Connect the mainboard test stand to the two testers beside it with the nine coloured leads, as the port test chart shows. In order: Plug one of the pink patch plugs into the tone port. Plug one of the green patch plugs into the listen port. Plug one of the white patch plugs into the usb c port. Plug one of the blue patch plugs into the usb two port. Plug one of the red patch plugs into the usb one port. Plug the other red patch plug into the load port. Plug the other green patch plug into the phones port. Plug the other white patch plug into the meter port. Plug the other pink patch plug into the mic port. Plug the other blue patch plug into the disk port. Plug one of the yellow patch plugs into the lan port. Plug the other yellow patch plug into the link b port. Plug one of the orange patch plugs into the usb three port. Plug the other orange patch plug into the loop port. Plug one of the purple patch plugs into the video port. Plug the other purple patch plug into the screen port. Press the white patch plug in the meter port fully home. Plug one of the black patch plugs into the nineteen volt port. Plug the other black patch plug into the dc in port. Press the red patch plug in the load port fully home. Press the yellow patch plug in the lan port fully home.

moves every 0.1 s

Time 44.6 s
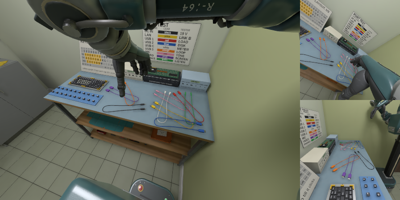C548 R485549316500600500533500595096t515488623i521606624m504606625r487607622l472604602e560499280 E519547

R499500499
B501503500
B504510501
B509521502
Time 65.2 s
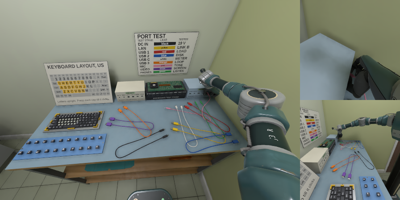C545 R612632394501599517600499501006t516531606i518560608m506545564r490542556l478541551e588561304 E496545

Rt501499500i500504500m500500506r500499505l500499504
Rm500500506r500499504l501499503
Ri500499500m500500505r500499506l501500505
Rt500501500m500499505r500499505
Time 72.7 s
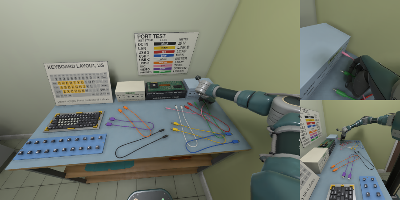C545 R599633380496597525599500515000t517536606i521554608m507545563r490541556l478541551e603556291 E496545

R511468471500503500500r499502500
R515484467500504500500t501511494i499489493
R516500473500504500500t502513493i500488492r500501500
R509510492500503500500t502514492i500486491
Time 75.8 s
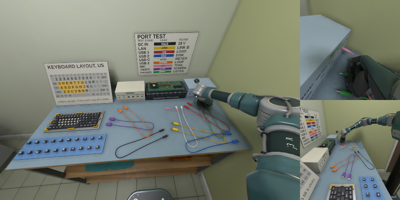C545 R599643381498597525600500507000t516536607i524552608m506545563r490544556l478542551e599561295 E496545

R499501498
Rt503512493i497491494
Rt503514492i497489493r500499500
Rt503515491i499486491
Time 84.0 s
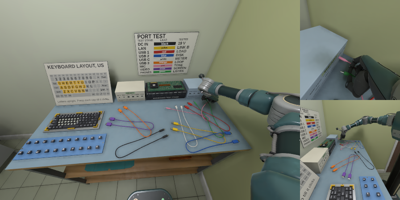C545 R604633382497597525600501509000t517536607i522554609m507545563r490543556l478542551e602556292 E496545

R501490502
hold
R499498499
hold
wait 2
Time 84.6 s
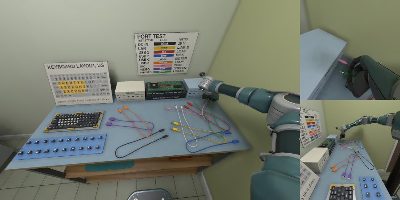C545 R604631383498597525600501508000t517536607i522554609m507545563r490543556l478542551e602556293 E496545

R499499501500502498500
R498500504499504497500t501510495i499490494
R498500505498505497500
R498500505498505497500
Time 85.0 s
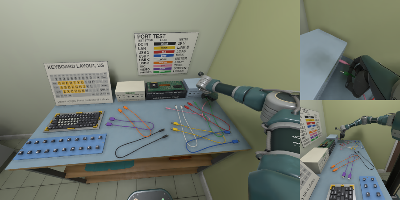C545 R604631384501597524600498504000t517536607i521553609m507545563r490543556l478542551e599556296 E496545

R499500505498506496500
R499500505498506496500
R499500504498505497500
R499500503498504497500
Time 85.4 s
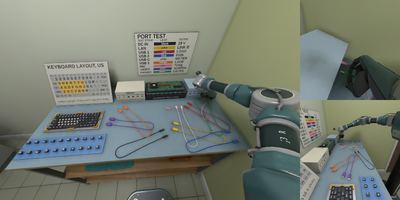C545 R604632387508597521600493496000t517536607i521553609m507545563r490543556l478542551e593558301 E496545

R499499502499503498500
hold
hold
hold
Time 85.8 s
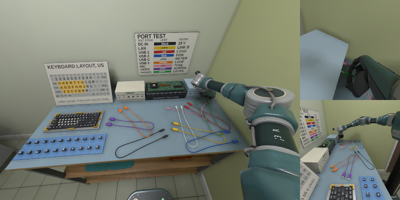C545 R605632387510598520599491493000t517536607i521553609m507545563r490543556l478542551e591558302 E496545

hold
R499499500500499500500
R498499501501498500500
R498499502501498500500
R499498503501498500500
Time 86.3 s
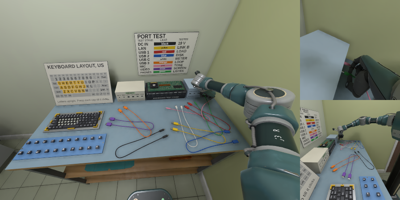C545 R604632388509597521600491495000t517536607i521553609m507545563r490543556l478542551e591558302 E496545

R499498503
R498499503
R498499502
Rt502511494i501489493
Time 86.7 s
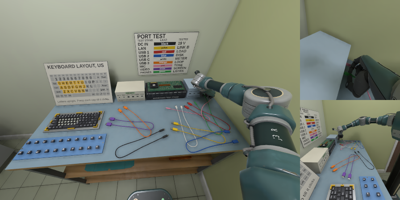C545 R604632390509597521600491496000t517536607i520554609m507545563r490543556l478542551e590558303 E496545

Rt502513493i501487491
Rt502512493i502488491
Rt502511494i503488492
hold
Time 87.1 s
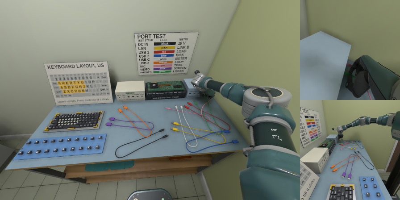C545 R604632390509597521600492496000t516536607i519554609m507545563r490543556l478542551e590558303 E496545

Rt501510495i502489493
R499499500500502500500t502513493i503487490
R498499501500503500500t502515492i503485489
R497499503500503500500t502517490i502483487
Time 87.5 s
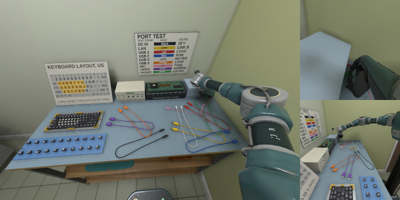C545 R604632390510597521599492494000t516536607i519554609m507545563r490543556l478542551e589559304 E496545

R497499503500503500500t503519489i504482486
R497499504500503500500t503520487i504480484
R497499505500503500500t504521486i505479482
R498499505
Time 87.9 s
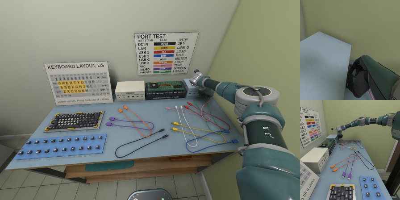C545 R604632392511597520599491489000t515537606i519554609m507545563r490543556l478542551e586560306 E496545

R497498506
R497499507501501500500
R497499507
hold
